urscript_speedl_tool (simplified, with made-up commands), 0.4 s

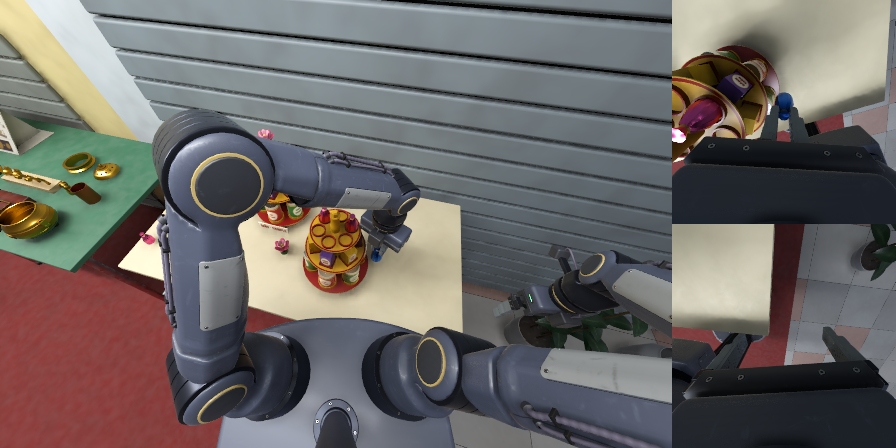R 438 575 134, 0 100 0, 100 0 -7, 110. L 113 559 298, 1 100 1, 76 0 -65, 14. Base. Head 0 56. Camera 795, 0 83 56, 100 0 0

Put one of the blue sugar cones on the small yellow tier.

right: speedl(in_tool([-0.001, 0.000, 0.000, 0.00, 0.00, 0.00]), a=5)
right: rq_move(0)
left: speedl(in_tool([-0.174, -0.079, -0.139, 0.00, 0.00, 0.28]), a=5)
left: rq_move(227)
set_base([0.000, 0.000, 0.000])
set_head([0.00, 0.00])
